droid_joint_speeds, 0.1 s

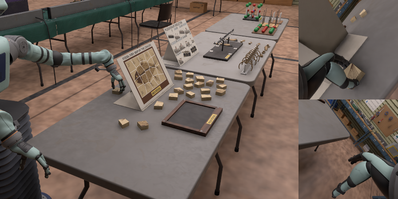R joints 20 26 9 133 68 -130 65, 451 -299 106, 0 0 -100, 100 -9 0, 81, tips 13 -10 103, 18 89 104, 3 90 105. L joints 16 61 12 67 107 -78 -29, 478 578 23, 0 0 -100, -91 41 0, 42, tips 13 -12 104, 18 -66 105, 3 -67 105. Torso joints 182. Base. Camera 967 -1031 771, -16 88 -44, 98 19 2

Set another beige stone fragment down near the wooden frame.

[-0.01, 0.00, 0.01, 0.01, 0.00, 0.00, 0.00, 0.00, 0.000, 0.000, 0.000, 0.000, 0.000, 0.000, 0.000, 0.000, 0.000, -0.06, 0.08, 0.03, 0.15, 0.05, -0.04, 0.14, 0.67, 0.000, 0.000, 0.000, 0.000, 0.000, 0.000, 0.000, 0.000, 0.000, 0.000, 0.000, 0.000, 0.00]
